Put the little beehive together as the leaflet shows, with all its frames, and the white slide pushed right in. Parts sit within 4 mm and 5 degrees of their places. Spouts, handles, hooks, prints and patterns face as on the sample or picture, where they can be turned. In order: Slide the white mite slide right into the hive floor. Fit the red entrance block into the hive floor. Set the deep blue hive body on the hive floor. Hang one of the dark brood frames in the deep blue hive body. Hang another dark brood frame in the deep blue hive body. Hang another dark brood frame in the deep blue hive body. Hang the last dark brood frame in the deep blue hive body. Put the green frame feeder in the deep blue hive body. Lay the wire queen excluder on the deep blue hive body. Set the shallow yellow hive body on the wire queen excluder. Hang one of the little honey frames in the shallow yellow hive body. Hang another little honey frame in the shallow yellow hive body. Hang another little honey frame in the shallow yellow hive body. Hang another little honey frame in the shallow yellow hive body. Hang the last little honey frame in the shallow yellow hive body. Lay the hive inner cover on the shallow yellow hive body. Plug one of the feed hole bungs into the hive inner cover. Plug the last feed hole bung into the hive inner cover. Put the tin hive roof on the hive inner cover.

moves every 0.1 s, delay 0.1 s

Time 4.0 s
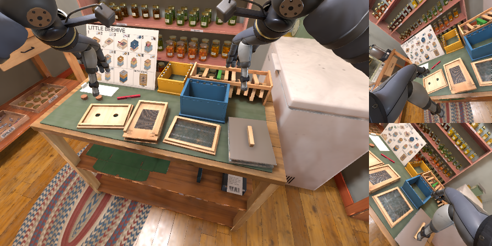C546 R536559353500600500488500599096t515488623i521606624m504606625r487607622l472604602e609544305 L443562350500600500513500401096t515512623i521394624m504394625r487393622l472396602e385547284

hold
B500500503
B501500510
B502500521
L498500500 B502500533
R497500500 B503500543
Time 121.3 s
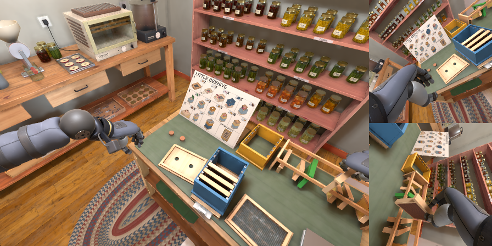C546 R641633320542588520456500590005t515533624i515561626m507545562r490543555l478541551e637549221 L456622337500600500439500421024t515473624i521434625m504434625r488433622l472432609e377571269

R490497502500504500500
R490498502500503500500e500504501
R489498503500503500500e501502503
R485498504500505500500e501507503 Le500502500
R469496507500510500500
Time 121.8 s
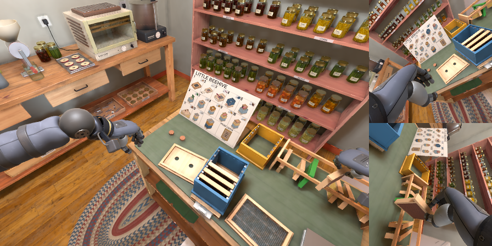C546 R636631322543588517462501593005t515533624i515561626m507545562r490543555l478541551e637551221 L456621337500600500439500421024t515473624i521434625m504434625r488433622l472432609e377571269

R453494511500514500500
R446492513500517500500
R445491513500518500500
R446492513500518500500
R447493512500517500500
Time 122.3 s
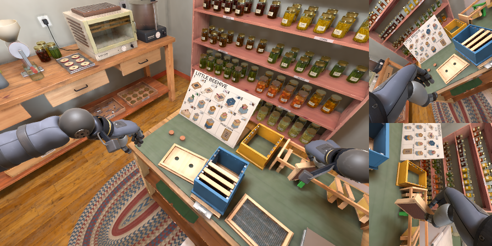C546 R607627327547588503493500600005t515533624i515561626m507545562r490543555l478541551e639556246 L456621337500600500439500421024t515473624i521434625m504434625r488433622l472432609e377571269

R447493512500517500500
R446492512500518500500
R446493512500518500500
R446493512499518500500e454495576
R446492512499518500500e447494568
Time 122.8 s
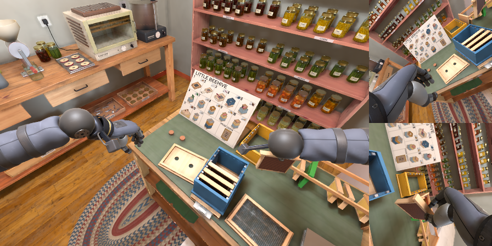C546 R581624332545589490522500598005t515533624i515561626m507545562r490543555l478541551e628553283 L456621336500600500439500421024t515473624i521434625m504434625r488433622l472432609e377571269

R447493512500517500500e446497557
R447495512500517500500e441496549
R448501511500516501500e437489542
R454515510500514501500e439494533
R463529507500512500500e447502524
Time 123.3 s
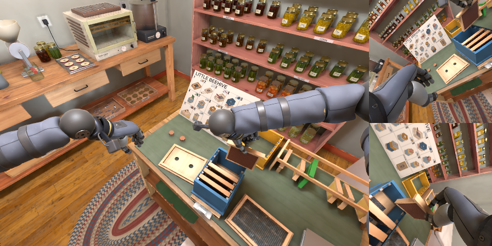C546 R552623338540589476552500586005t515533624i515561626m507545562r490543555l478541551e596550313 L456622336500600500439500421024t515473624i521434625m504434625r488433622l472432609e377571269

R478538504500507500500e461511515
R492541502e479518507 Le500500500
R500538500500501501500e489520503
R502533500t503513496
R500529500
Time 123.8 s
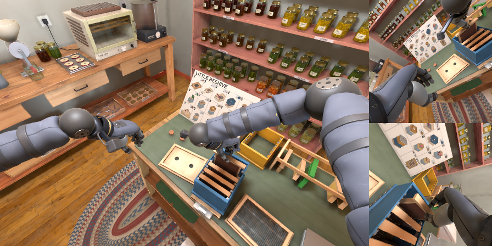C546 R544645340537588472560500580005t515533625i515561626m507545562r490543555l478541551e577558321 L456621336500600500439500421024t515473624i521434625m504434625r488433622l472432609e376571269

R499524500e497519499
R500513499e501514498
hold
R501499500t500513496
hold
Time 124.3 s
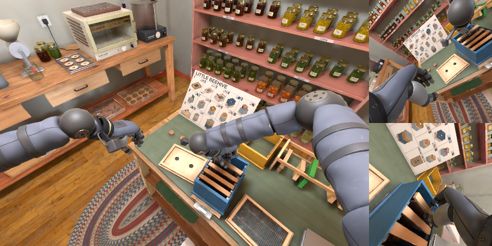C546 R544652340537589472560500580005t516533625i515561626m507545562r490543555l478541551e577564320 L456622336500600500439500421024t515473624i521434625m504434625r488433622l472432609e377571269

R500499500501499500500
R499501500501498501500
R500502500501497502500
R501502499501497502500
R501502499
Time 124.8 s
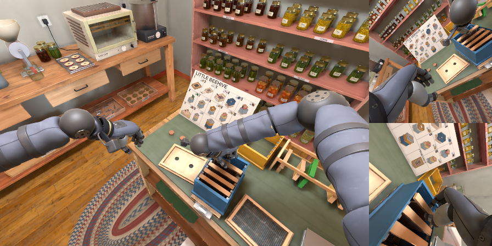C546 R544653340536590475557500582005t515533624i515561626m507545562r490543555l478541551e578564320 L456622336500600500439500421024t515473624i521434625m504434625r488433622l472432609e377571269

R502501498500499501500
R502501498
R501503499499499499500
R500506500498500497500
R499507501
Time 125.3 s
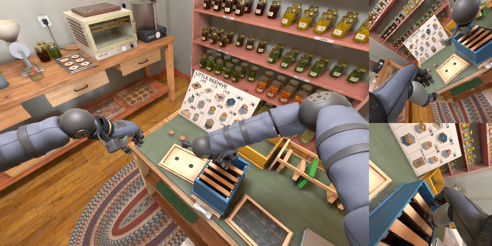C546 R545654339537589474556501583005t515533624i515561626m507545562r490543555l478541551e578565320 L456622336500600500439500421024t515473624i521434625m504434625r488433622l472432609e377571269

R499506500
R500504500
hold
hold
R500499500t500512496i502488496
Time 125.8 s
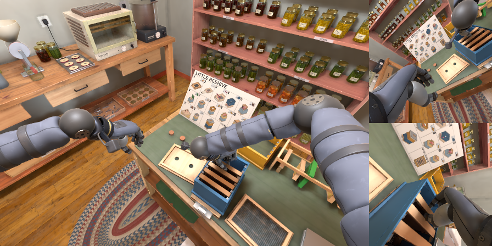C546 R544656339538589474556501583005t516533625i515561626m507545562r490543555l478541551e577566320 L456622337500600500439500421024t515473624i521434625m504434625r488433622l472432609e377571269

R500499501497502502500t500506499i501494499
R501499501494503504500t500499500i500501500
R501499501496502503500t500498500i500501500
Rt500497500i499503500
hold
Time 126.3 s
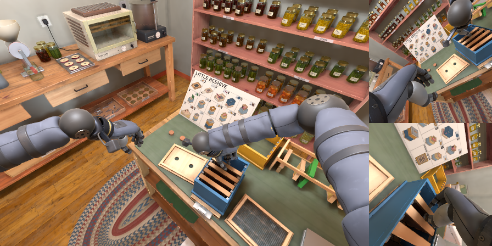C546 R544656340534588468558507581008t515531625i515563626m507545562r490543555l478541551e578566319 L456622336500600500439500421024t515473624i521434625m504434625r488433622l472432609e377571269

Ri500501500
R500499499
R505491499503501499500
R511483499506502497500
R521482500506508499500m500500502r500499502l500499502e518487496
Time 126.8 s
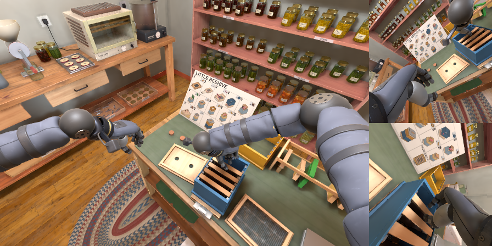C546 R547652339535589471560502580010t515530625i515564626m507545562r490543555l478541551e581564319 L456622336500600500439500421024t515473624i521434625m504434625r488433622l472432609e377571269

R531484501504514502500m500498507r500498506l500498505e527486492
R536486502503517504500m500499505r500498504l500499504
R537488502504518504500m499499507r500497504
R537492501504518503500m499500505r500498504l501500502
R536493501504517502500m500500505
